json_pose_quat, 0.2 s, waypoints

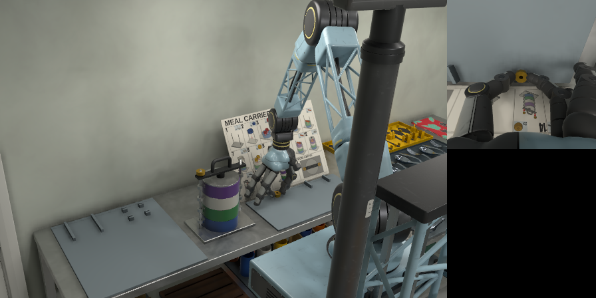R 657 -262 34, -1 0 -100, 6 100 0, 21, tips 0 -24 175, 30 107 170, 0 20 177, -30 107 170. Base. Camera -506 774 972, 74 -51 -45, -56 -83 2
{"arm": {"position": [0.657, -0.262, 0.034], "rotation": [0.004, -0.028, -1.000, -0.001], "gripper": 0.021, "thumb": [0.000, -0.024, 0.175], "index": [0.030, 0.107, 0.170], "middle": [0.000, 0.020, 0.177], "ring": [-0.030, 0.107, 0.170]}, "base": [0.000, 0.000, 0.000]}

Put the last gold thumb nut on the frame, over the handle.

{"arm": {"position": [0.657, -0.262, 0.035], "gripper": 0.006, "thumb": [0.000, -0.015, 0.172], "index": [0.030, 0.099, 0.175], "middle": [0.000, 0.009, 0.173], "ring": [-0.030, 0.099, 0.175]}}
